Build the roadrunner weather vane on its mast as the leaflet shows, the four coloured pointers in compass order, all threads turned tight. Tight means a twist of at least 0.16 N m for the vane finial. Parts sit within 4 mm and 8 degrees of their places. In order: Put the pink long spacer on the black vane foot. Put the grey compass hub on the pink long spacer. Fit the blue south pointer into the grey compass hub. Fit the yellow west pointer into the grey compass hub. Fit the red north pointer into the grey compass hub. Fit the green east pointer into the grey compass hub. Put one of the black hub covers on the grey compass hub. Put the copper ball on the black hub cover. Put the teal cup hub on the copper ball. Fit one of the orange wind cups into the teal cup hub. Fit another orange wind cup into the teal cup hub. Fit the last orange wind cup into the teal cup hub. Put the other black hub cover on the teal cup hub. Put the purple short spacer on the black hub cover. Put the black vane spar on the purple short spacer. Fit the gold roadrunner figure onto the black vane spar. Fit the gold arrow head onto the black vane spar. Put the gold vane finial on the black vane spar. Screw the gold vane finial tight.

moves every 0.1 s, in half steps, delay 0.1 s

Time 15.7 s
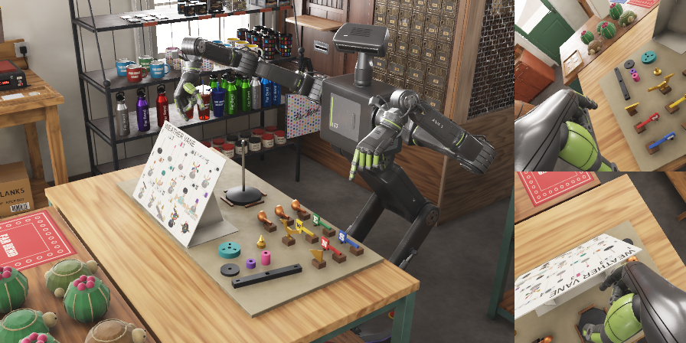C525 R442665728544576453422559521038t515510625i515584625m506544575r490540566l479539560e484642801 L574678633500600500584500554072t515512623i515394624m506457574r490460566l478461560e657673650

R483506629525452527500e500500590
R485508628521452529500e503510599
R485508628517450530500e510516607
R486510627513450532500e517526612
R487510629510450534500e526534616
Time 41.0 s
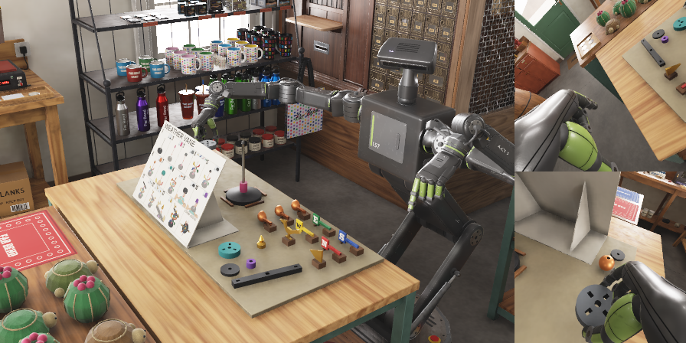C525 R447716787522593469420499441040t515510625i515585626m507545563r490543555l478542551e529679826 L607683596500600500583500555072t515512623i515394624m506457574r490460566l478461560e689678613

R527382453502490499500e492470490
R531388444500488500500e486472483
R536396432499486498500e487474480
R546410425499482498500
R553430409500478500500
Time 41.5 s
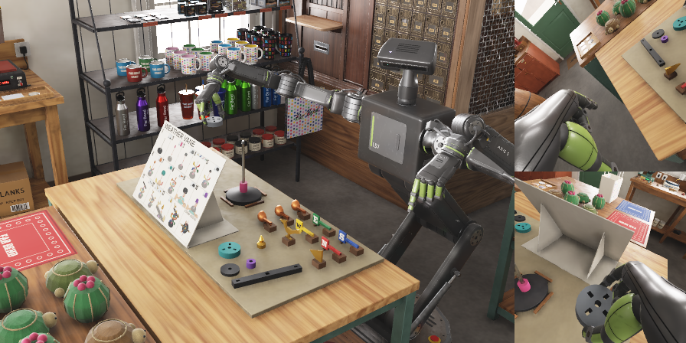C525 R456687772525593472427499432040t515510625i515585626m507545563r490543555l478542550e527672823 L607683596500600500583500555072t515512623i515394624m506457574r490460566l478461560e690678613

R558460398502478499500
R561482391500476500500
R563500390499476498500
R563510395499476498500
R560514401500478500500e484496475
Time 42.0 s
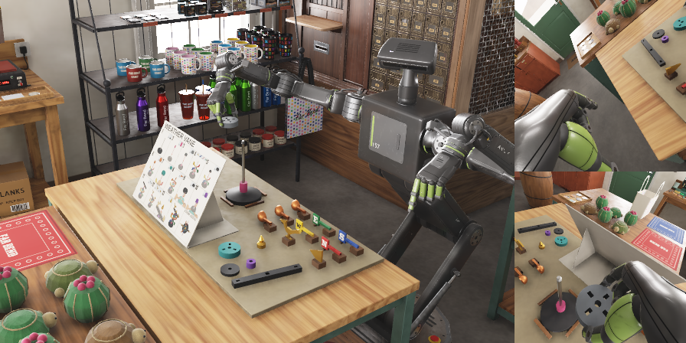C525 R472681744531593479443500418040t515510625i515585626m507545563r490543555l478542550e523670818 L607683596500600500583500555072t515512623i515394624m506457574r490460566l478461560e689678613

R550514416500482500500
R540510435499486498500
R527508458499490498500
R516506475498494501500
hold
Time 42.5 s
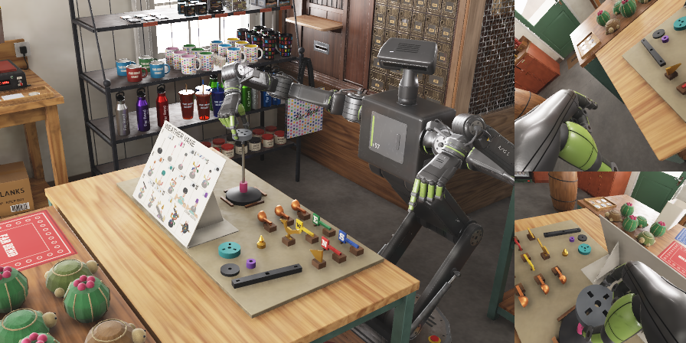C525 R483684726534593484455501411040t515510625i515585626m507545563r490543555l478542550e519670811 L607683596500600500583500555072t515512623i515394624m506457574r490460566l478461560e689678613

R503498501
hold
hold
R501498502
R504502503498498501500
R505506504
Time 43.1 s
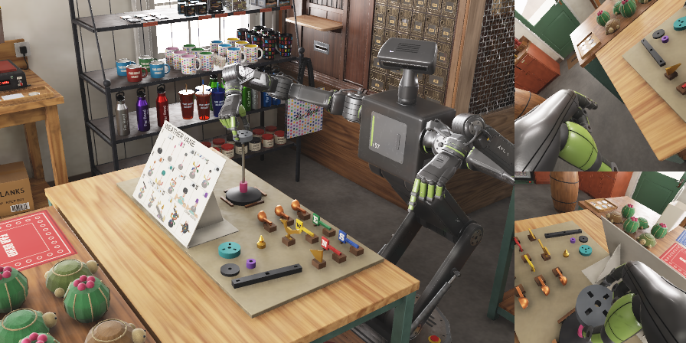C525 R483685725534593484456500410040t515510625i515585626m507545563r490543555l478542550e519670811 L607683596500600500583500555072t515512623i515394624m506457574r490460566l478461560e689678613

R502508504
R501508502
R501508502
R501508502
R503508501
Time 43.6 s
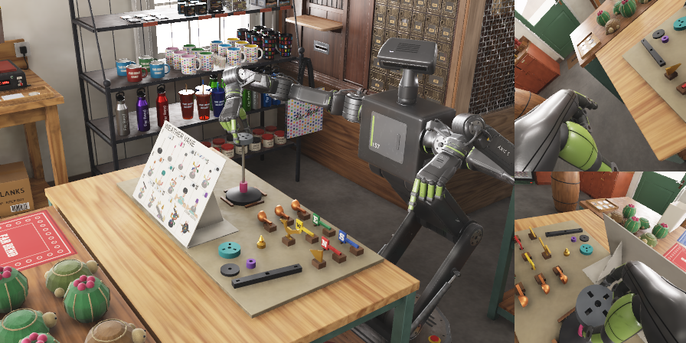C525 R484688726533593483456499410040t515510625i515585626m507545563r490543555l478542550e519671812 L607683596500600500583500555072t515512623i515394624m506457574r490460566l478461560e689678613

Rt503524497
hold
hold
hold
hold
hold
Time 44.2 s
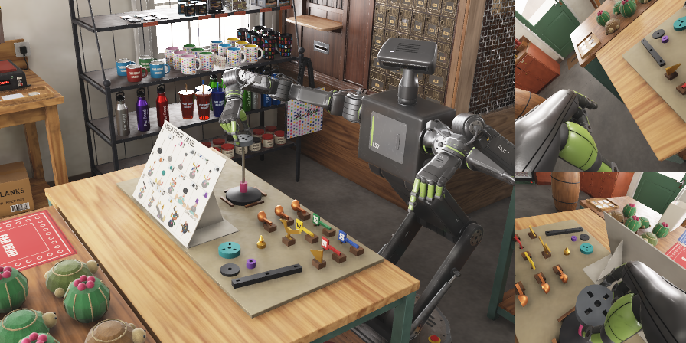C525 R484689726533593483456499410040t516510625i515585626m507545563r490543555l478542550e519672812 L607683596500600500583500555072t515512623i515394624m506457574r490460566l478461560e689678613

R503496501
hold
hold
R503514501
R503534501
R503554501
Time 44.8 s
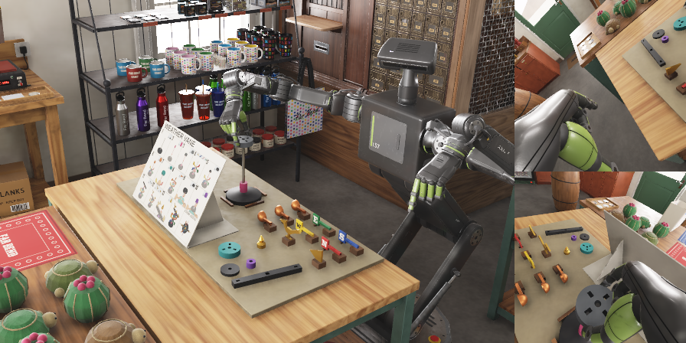C525 R484691726533593483456499410040t516509625i515585626m507545563r490543555l478542550e519672813 L607683596500600500583500555072t515512623i515394624m506457574r490460566l478461560e689678613

R502564499
R502568499
R503568501t501524496e507516512
R503568501e506512511
R503568501e504512507
